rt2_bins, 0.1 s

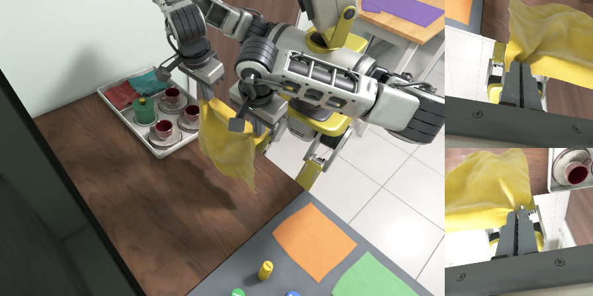R 370 -138 274, -27 3 -96, -8 -100 -1, 2. L 384 28 275, -27 2 -96, -7 -100 0, 2. Base. Camera 813 236 750, -53 -38 -76, -63 78 5

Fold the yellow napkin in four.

0 118 130 128 127 130 124 245 121 130 129 128 130 123 246 128 128 128
